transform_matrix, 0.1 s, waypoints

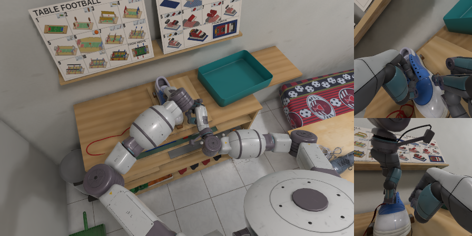R 793 -27 874, 87 29 -40, 50 -50 71, 0, tips 29 54 100, 26 59 153, 9 55 93. L 842 47 870, 11 15 -98, -99 5 -11, 1, tips 24 -42 134, 27 -74 135, 8 -54 93. Base. Camera 176 271 1826, 51 -20 -84, -37 -93 0
right matrix: -0.004 0.495 0.869 0.793 0.818 -0.498 0.288 -0.027 0.576 0.712 -0.403 0.874; gripper: 0.000; thumb: 0.029 0.054 0.100; index: 0.026 0.059 0.153; middle: 0.009 0.055 0.093
left matrix: -0.036 -0.993 0.112 0.842 -0.988 0.053 0.147 0.047 -0.152 -0.105 -0.983 0.870; gripper: 0.001; thumb: 0.024 -0.042 0.134; index: 0.027 -0.074 0.135; middle: 0.008 -0.054 0.093
base: 0.000 0.000 0.000

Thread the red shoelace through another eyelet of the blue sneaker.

right matrix: -0.005 0.495 0.869 0.793 0.818 -0.498 0.288 -0.027 0.576 0.712 -0.403 0.874; thumb: 0.029 0.054 0.101
left matrix: -0.033 -0.993 0.113 0.844 -0.989 0.049 0.142 0.047 -0.146 -0.107 -0.983 0.865; gripper: 0.000; thumb: 0.024 -0.046 0.134; index: 0.027 -0.071 0.135
